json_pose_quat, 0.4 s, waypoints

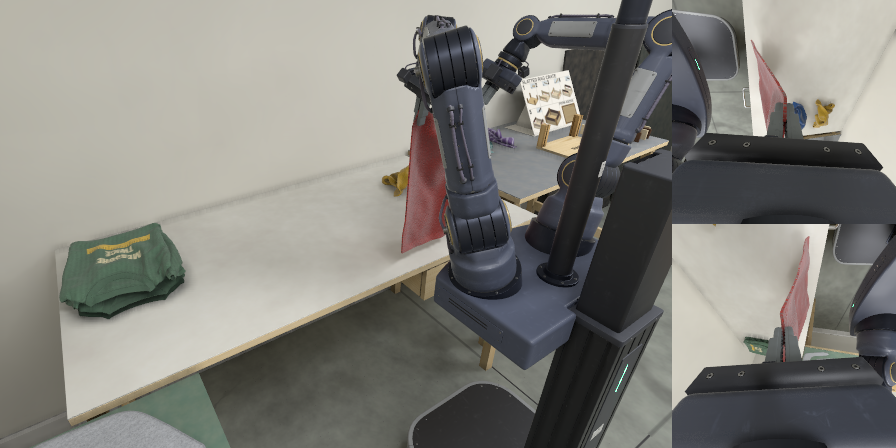R 384 -143 1260, 22 47 -86, -97 0 -26, 3. L 385 78 1262, 26 -9 -96, 97 0 26, 3. Base. Camera -430 847 1589, 74 -45 -50, -54 -84 -3
{"right": {"position": [0.384, -0.143, 1.260], "rotation": [0.256, -0.704, 0.657, 0.080], "gripper": 0.003}, "left": {"position": [0.385, 0.078, 1.262], "rotation": [0.123, 0.704, 0.696, 0.063], "gripper": 0.003}, "base": [0.000, 0.000, 0.000]}

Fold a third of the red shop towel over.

{"right": {"position": [0.385, -0.141, 1.260], "rotation": [0.256, -0.703, 0.659, 0.081], "gripper": 0.000}, "left": {"position": [0.384, 0.080, 1.260], "rotation": [0.124, 0.704, 0.697, 0.064], "gripper": 0.000}}
